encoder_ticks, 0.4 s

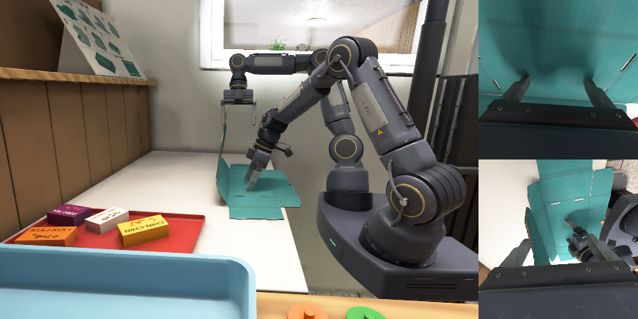R joints 26 14 20 76 -7 92 -93, 440 -311 205, -3 31 -95, -100 5 5, 104. L joints -62 53 -10 89 -28 47 74, 400 -170 17, 35 0 -94, -1 100 0, 100. Torso joints 399. Base. Camera 462 725 323, -3 -97 -25, -100 2 3
2342,2212,2281,2910,1969,3097,992,104,1342,2649,1938,3058,1725,2584,2886,100,399,0,0,2048

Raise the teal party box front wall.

2406,2059,2253,3086,2012,3080,866,104,1345,2663,1936,3060,1725,2568,2891,100,398,0,0,2048
